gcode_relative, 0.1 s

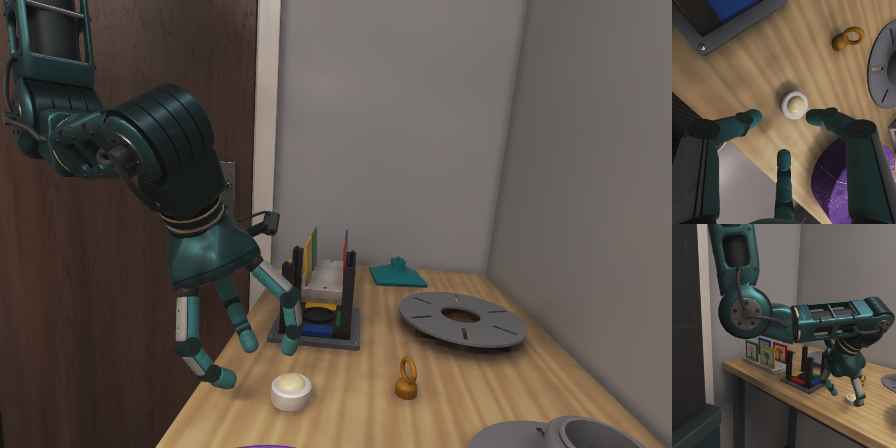R 336 -220 55, 39 -16 -91, 8 -98 20, 60, tips 0 -38 152, 33 19 153, -34 19 152. Base. Camera 302 -603 275, 29 94 -19, 96 -28 7

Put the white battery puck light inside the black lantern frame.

G91 G1 X3.8 Y-1.3 Z3.7 A2.2 B0.7 C-4.0 S60.5
